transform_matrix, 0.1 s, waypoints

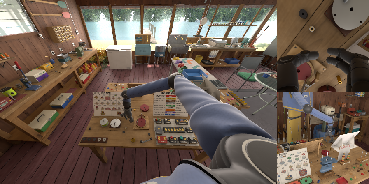R 741 -160 39, 0 -1 -100, 96 28 0, 22, tips 0 -23 158, 15 21 160, -15 22 160. Base. Camera 138 -37 936, 72 -28 -63, -37 -93 0
matrix: -0.283 0.959 -0.003 0.741 0.959 0.283 -0.005 -0.160 -0.004 -0.004 -1.000 0.039; gripper: 0.022; thumb: 0.000 -0.023 0.158; index: 0.015 0.021 0.160; middle: -0.015 0.022 0.160
base: 0.000 0.000 0.000

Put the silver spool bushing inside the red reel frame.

matrix: -0.283 0.959 -0.003 0.735 0.959 0.283 -0.004 -0.157 -0.003 -0.004 -1.000 0.044; thumb: 0.000 -0.024 0.159; index: 0.015 0.022 0.160
base: 0.000 0.000 -0.001
